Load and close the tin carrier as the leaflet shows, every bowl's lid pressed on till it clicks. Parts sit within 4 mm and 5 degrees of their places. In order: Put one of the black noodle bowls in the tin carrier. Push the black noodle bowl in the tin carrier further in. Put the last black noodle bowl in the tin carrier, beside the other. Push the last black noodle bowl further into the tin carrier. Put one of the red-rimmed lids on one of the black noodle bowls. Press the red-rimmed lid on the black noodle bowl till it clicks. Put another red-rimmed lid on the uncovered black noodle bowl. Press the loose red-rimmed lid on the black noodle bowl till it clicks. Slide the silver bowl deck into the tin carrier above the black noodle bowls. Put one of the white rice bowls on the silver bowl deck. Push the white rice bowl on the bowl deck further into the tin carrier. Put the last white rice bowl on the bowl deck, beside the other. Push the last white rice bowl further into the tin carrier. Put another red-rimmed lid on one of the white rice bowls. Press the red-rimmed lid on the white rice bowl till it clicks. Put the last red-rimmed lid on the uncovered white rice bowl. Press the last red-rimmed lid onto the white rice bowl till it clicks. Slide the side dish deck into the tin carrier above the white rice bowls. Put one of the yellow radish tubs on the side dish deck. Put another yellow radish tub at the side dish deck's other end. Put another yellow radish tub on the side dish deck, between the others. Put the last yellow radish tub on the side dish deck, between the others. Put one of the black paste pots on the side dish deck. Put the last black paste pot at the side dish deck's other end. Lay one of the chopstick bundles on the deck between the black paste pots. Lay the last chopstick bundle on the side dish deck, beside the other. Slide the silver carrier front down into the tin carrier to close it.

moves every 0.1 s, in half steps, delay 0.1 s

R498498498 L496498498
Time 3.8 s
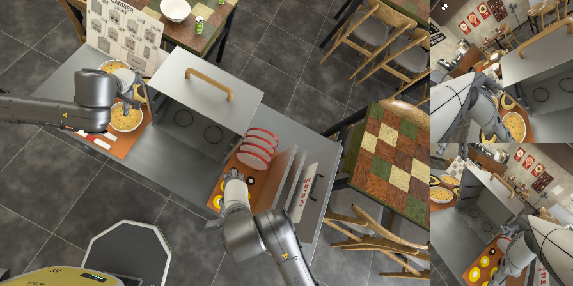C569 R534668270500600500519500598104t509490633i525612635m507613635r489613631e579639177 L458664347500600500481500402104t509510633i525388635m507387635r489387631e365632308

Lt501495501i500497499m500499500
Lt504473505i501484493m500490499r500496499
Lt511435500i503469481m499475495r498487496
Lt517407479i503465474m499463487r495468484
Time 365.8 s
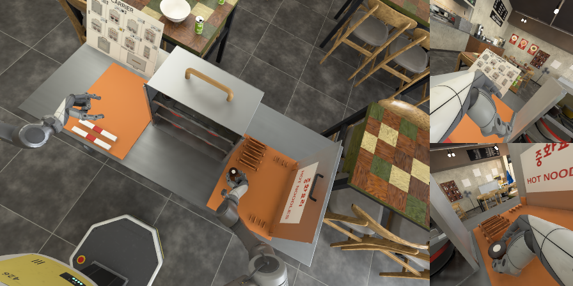C569 R566757306481560578597497526022t514524634i516577635m507547577r489543569e562661212 L419698353584546528532500405039t512488634i516410636m507453580r489457571e316626314

Rt502522495i503479495m500500497r500500497
Rt502521495m500500497r500500497
Rt502521495m500500497r500500497
R498490498t501521495m500500497r500501497
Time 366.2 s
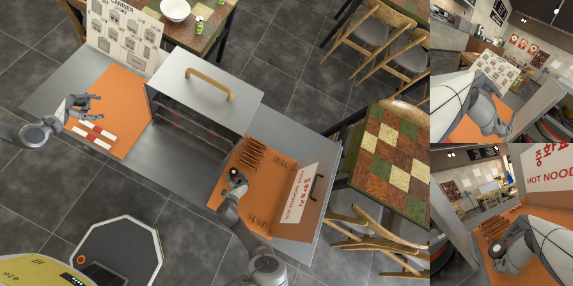C569 R566758306481560578597497526021t514524634i517576635m507547573r489543565e562661212 L419698353584546528532500405039t512488634i516410636m507453580r489457571e316626314

R498478498t501521495m500500497r500501497
R496460498500502500500t501521495m500500497
R492444498500506500500t502521495m500501497r500501498
R478430496500514500500t502521495
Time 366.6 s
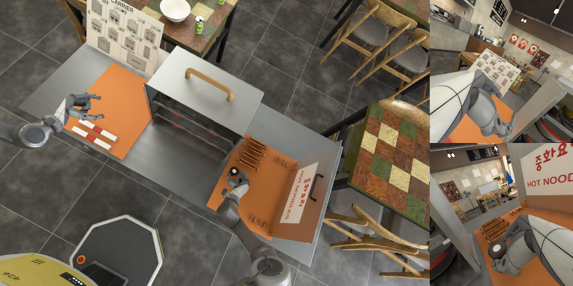C569 R565752306482560578597497525022t514524634i517576635m507547569r489545562e563658211 L419698353584546528532500405039t512488634i516410636m507453580r489457571e316626314

R460424495500524500500t502521495m500501499r500501499
R442422493500536500500t502521495r500502499
R430422493500546500500t502521495e483468550 Le504500504
R426420499500550500500t502521495
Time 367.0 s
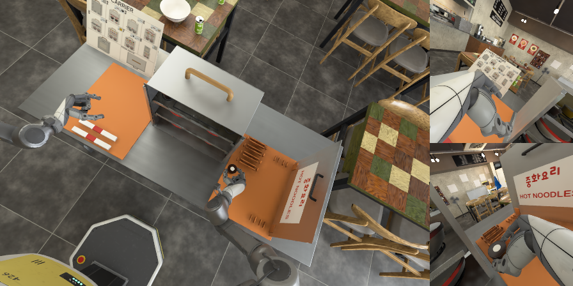C569 R558737305498560580600497505022t514524634i517576635m507548568r489547560e564648211 L419698353584546528532500405039t512488634i516410636m507453580r489457571e316626314

R428420509500552498500t502521495
R432420519500552498500t502521495
R437418529500552498500t502521495
R441416539498552500500t502521495e432456611
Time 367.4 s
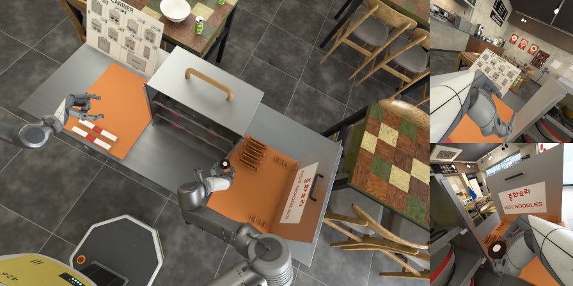C569 R545720307526560576595497470022t514524634i517576635m507548568r489547560e558644226 L419699353584546528532500405039t512488634i516410636m507453580r489457571e317626314

R443414545498552500500t502521495e410426622
R445412547500550498500t502521495e398410614
R447416547500550498500t502521495e386410602
R455424543500544500500t502521495e389418582
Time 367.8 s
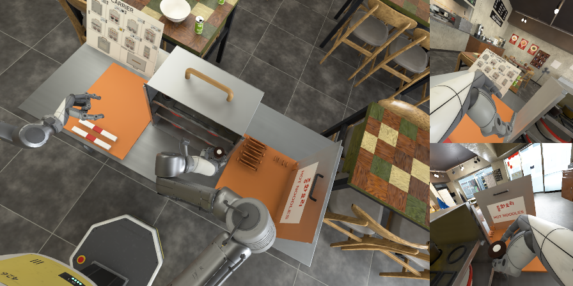C569 R535703315550560562579496439022t514524634i517576635m507548568r489547560e542631247 L419699353584546528532500405039t512488634i516410636m507453580r489457571e317626314

R465442533500534500500t502521495e411438556
R480462518500522500500t502521495e439464535
R492480506500512500500t502521495e460478521
R498490500t502521495e478488510
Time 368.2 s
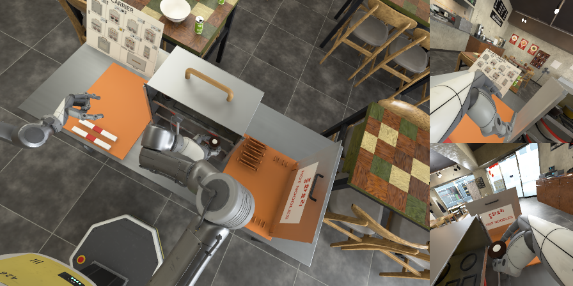C569 R529693321562560550565496424022t514524634i517576635m507548568r489547560e524617259 L418699353584545528532500405039t512488634i516410636m507453580r489457571e317626314

R500496498t502521495e490498506
Rt502521495e494500504
Rt503521495
Rt503521495
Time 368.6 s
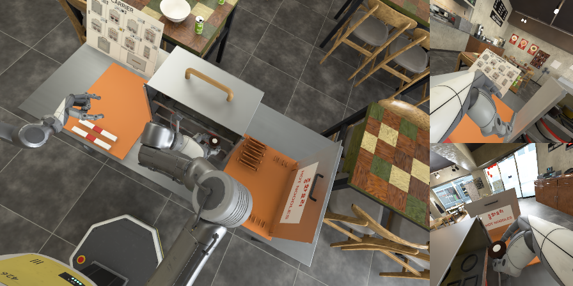C569 R529693321563560549564496423022t514524634i517576635m507548568r489547560e522615260 L419698353584545528532500405039t512488634i516410636m507453580r489457571e317626314

R508500504t503521495
R520502518e484496508
R537506533e480498512
R549504549e486512512
